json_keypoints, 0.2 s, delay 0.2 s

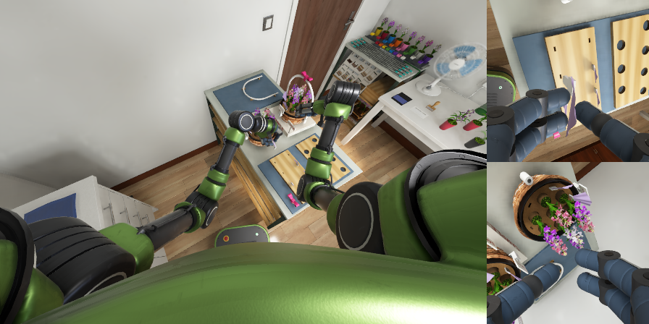R 604 -346 383, 47 49 -73, -7 85 52, 14, tips 0 -16 145, 12 15 147, -12 15 146. L 504 -199 328, 5 -36 -93, 13 -92 36, 4, tips 0 14 145, 12 -7 146, -12 -7 146. Base. Camera 94 -13 963, 45 -5 -89, -13 -99 0
{"right": {"points": [547.4, -405.2, 470.5, 605.2, -360.7, 373.8, 602.9, -332.1, 391.4], "thumb": [0.0, -15.9, 145.4], "index": [11.5, 14.8, 146.7], "middle": [-11.5, 14.9, 146.3]}, "left": {"points": [497.8, -156.0, 439.9, 505.5, -209.9, 332.3, 502.4, -188.0, 323.7], "thumb": [0.0, 14.1, 144.8], "index": [11.5, -6.8, 146.0], "middle": [-11.5, -6.6, 145.8]}, "base": [0.0, 0.0, 0.000]}

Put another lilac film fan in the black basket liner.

{"right": {"points": [547.9, -404.5, 470.8, 605.7, -360.2, 373.9, 603.4, -331.4, 391.6], "thumb": [0.0, -16.0, 145.4], "index": [11.5, 15.1, 146.8], "middle": [-11.5, 15.0, 146.3]}, "left": {"points": [498.3, -155.5, 440.2, 505.6, -207.7, 331.9, 503.0, -189.2, 324.7], "thumb": [0.0, 7.2, 142.4], "index": [11.5, -0.9, 143.1], "middle": [-11.5, -2.5, 144.3]}, "base": [44.8, 60.0, -0.122]}
